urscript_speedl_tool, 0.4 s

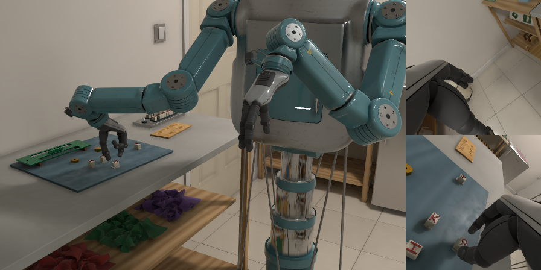R -279 505 1368, -1 100 0, 69 1 72, 15, tips 15 26 124, 16 67 125, 7 43 74. L 113 299 927, 0 100 0, 49 0 87, 96, tips 15 12 123, 21 -106 124, 4 -106 125. Base. Camera 1406, 0 31 95, 100 0 0

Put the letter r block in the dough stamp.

speedl(in_tool([-0.003, 0.001, 0.043, -0.02, 0.00, -0.02]), a=5) # right
rq_move(241) # right
set_thumb([0.000, 0.010, 0.000]) # right
set_index([0.000, -0.016, 0.000]) # right
set_middle([0.000, 0.000, 0.000]) # right
speedl(in_tool([0.000, 0.000, 0.000, 0.00, 0.00, 0.00]), a=5) # left
rq_move(0) # left
set_thumb([0.000, 0.000, 0.000]) # left
set_index([0.000, 0.000, 0.000]) # left
set_middle([0.000, 0.000, 0.000]) # left
set_base([0.000, 0.000, 0.000])
